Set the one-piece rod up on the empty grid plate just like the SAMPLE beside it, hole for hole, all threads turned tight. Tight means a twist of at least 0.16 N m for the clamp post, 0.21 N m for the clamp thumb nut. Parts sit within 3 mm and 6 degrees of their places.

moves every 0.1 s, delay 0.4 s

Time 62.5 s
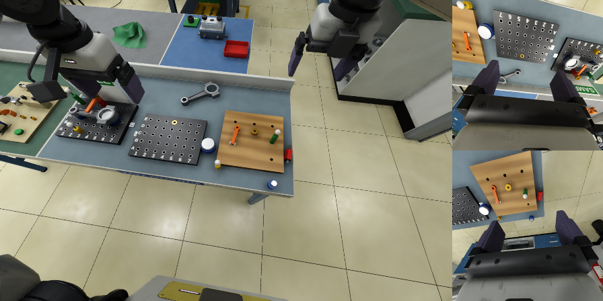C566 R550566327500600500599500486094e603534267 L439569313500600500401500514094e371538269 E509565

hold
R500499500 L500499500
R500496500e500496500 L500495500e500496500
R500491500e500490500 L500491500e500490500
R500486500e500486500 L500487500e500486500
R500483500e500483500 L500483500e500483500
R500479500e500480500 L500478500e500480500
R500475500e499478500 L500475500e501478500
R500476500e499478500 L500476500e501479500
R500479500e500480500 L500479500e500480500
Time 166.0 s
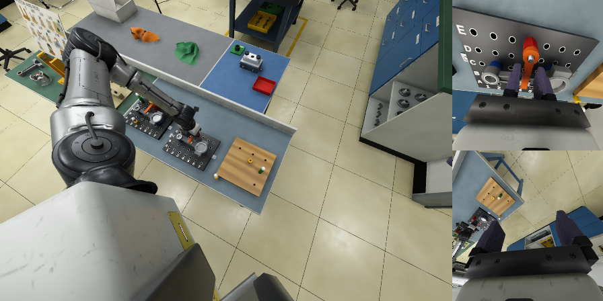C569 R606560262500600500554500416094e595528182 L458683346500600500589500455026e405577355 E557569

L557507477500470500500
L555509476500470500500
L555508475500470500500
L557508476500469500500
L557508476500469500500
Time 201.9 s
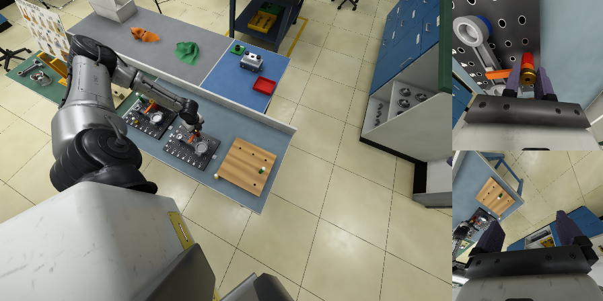C569 R606560261500600500554500416094e595528182 L461684353499600501578500562028e404580354 E557569

L502500500500541500500
L502500500500540500500
L501500499500540500500
L501500499500540500500
L501500499500530500500
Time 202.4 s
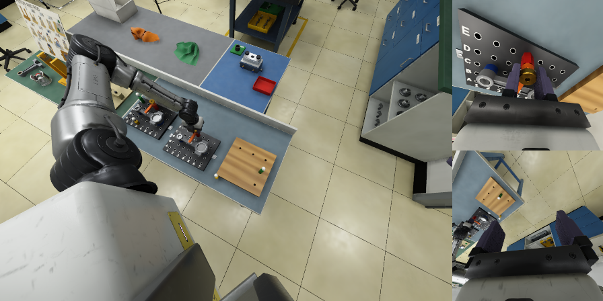C569 R606560261500600500554500416094e595528182 L461684353500600501596500471028e404580354 E557569

L501500499500515500500
hold
hold
L501500499500513500500
L501500499500525500500
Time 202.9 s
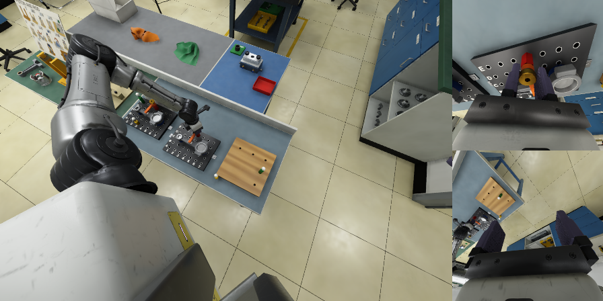C569 R606560261500600500554500416094e595528182 L462684353501600501556500417029e404580354 E557569

L501500499499529500500
L501500499499527500500
L500500499500518500500
hold
hold
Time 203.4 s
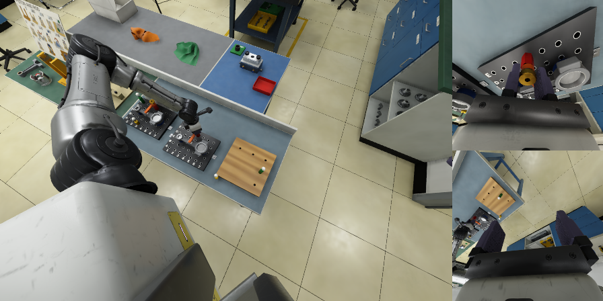C569 R606560261500600500554500416094e595528182 L462684353501600501537501407028e404580354 E557569

L500501500500501500511
hold
hold
hold
L500498500
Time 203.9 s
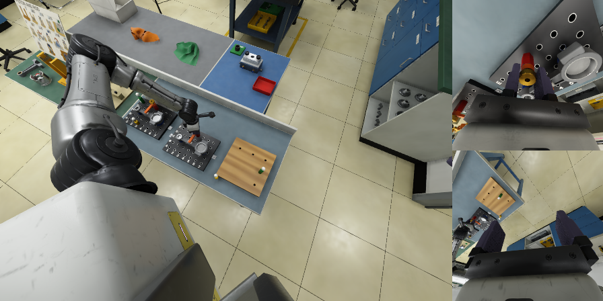C569 R606560261500600500554500416094e595528182 L462684353501600500513500401028e404580354 E557569

L500488500
L503480499500499500496
L512481493500498500500
L524488485500497500500
L538493475500495500500
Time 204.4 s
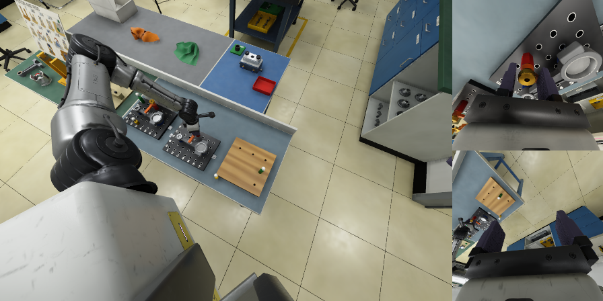C569 R606560261500600500554500416094e595528182 L462684353501600500512500401039e404580354 E557569

L548496469500493500500e529528508
L553496466500493500500
L554496467500493500500
L553497466499492500500
L554497466500492500500
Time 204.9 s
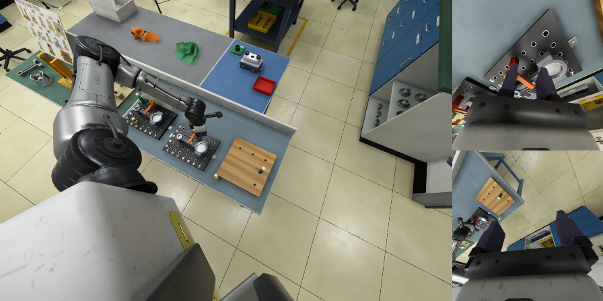C569 R606560261500600500554500416094e595528182 L474676345501600500518500402035e406581355 E557569

L554497467500493500500
L554496466500493500500
L553496466500493500500
L553496466500493500500
L553497466500493500500
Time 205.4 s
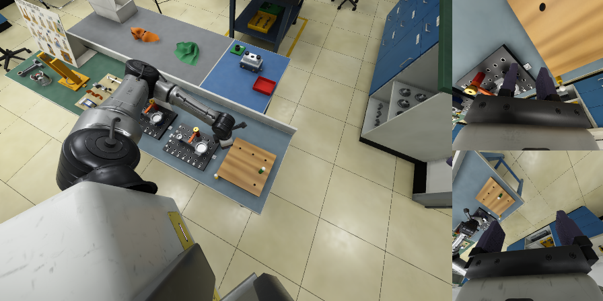C569 R606560261500600500554500416094e595528182 L504674327501600500532500405035e429600357 E557569

L552497467500493500500
L549497469500493500500
L543497473500494500500
L529503482500496500500
L514509491500498499500
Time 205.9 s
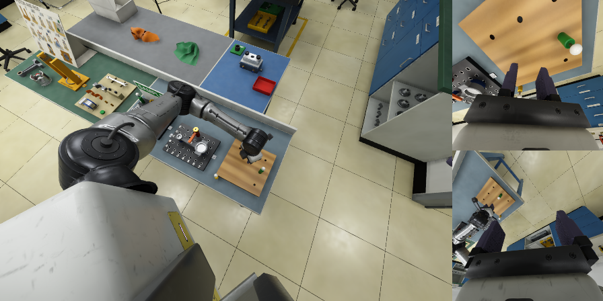C569 R606560261500600500554500416094e595528182 L532673309500600500544500410035e459615351 E557569

L504508497
hold
L500500500500500500500
hold
L499502500
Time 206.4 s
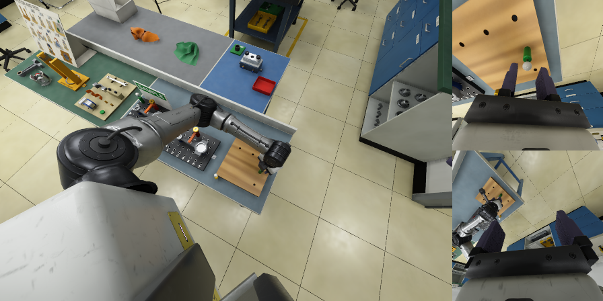C569 R606560262500600500554500416094e595528182 L549674298500600500551500414035e479621341 E557569

L498512501
L497523501499500500500
L498530499
L499533499
L500527500
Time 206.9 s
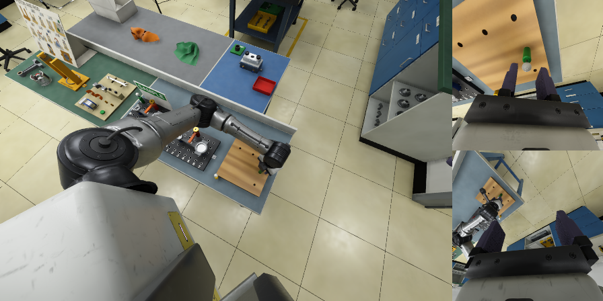C569 R606560261500600500554500416094e595528182 L549675298500600500551500414035e479621340 E557569

L500518500
L500509501
hold
L500500500
L500500500500500500465
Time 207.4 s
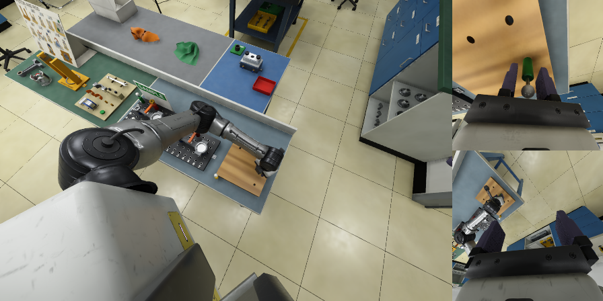C569 R606560261500600500554500416094e595528182 L548690298500600499551500414035e478626337 E557569

hold
hold
hold
hold
hold
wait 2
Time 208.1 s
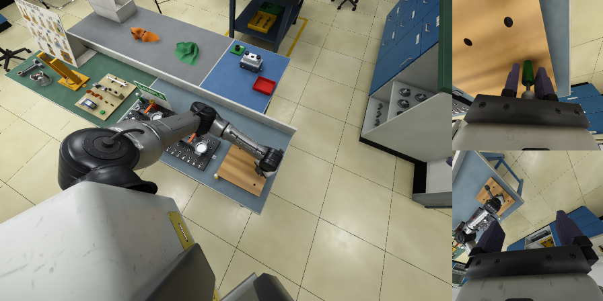C569 R606560261500600500554500416094e595528182 L548692298500600499551499414025e478627336 E557569

L500492500
L500484500
L500479501
L498478502500499501500
L495478503
L492480505500498500500
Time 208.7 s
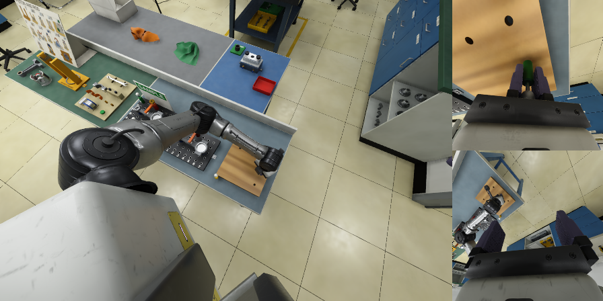C569 R606560261500600500554500416094e595528182 L548689298500600499551499414019e478627336 E557569

L484481510500496500500
L475482515500493500500
L463486523500490500500
L453491529500487500500
L448494532500486501500
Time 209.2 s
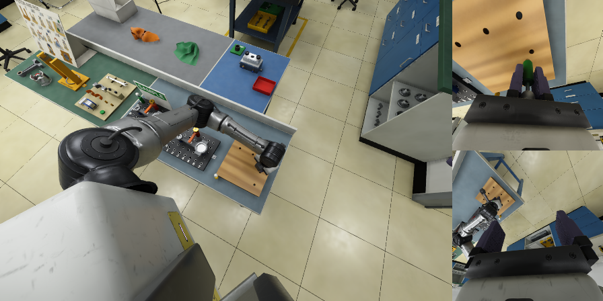C569 R606560261500600500554500416094e595528182 L545678300500600500554500416019e476623341 E557569

L448494532500486501500
L449494531500486500500
L448494531500486500500
L448494532500486500500
L449494533500486501500
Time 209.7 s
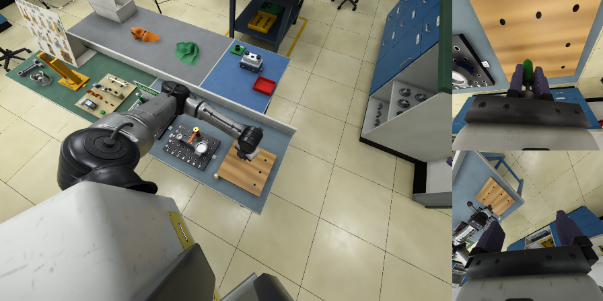C569 R606560261500600500554500416094e595528182 L522672314500600500571500429019e454616351 E557569

L449494532500486501500
L448493532500486500500
L448493532500486500500
L449494532500486500500
L449494532500486500500
